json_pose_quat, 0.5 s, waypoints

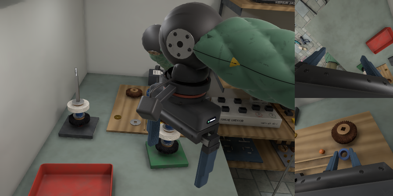R 181 -978 51, 54 -45 -71, -64 -77 0, 33. L 825 -125 475, 0 0 -100, 0 -100 0, 110. Base. Camera 1091 112 777, -56 -68 -48, -79 61 6
{"right": {"position": [0.181, -0.978, 0.051], "rotation": [0.129, 0.870, -0.313, 0.358], "gripper": 0.033}, "left": {"position": [0.825, -0.125, 0.475], "rotation": [0.002, -1.000, 0.000, 0.001], "gripper": 0.110}, "base": [0.000, 0.000, 0.000]}

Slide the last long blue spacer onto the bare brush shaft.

{"right": {"position": [0.201, -0.975, 0.150], "rotation": [0.122, 0.877, -0.292, 0.362], "gripper": 0.000}, "left": {"position": [0.825, -0.124, 0.475], "rotation": [0.001, -1.000, 0.000, 0.001]}}
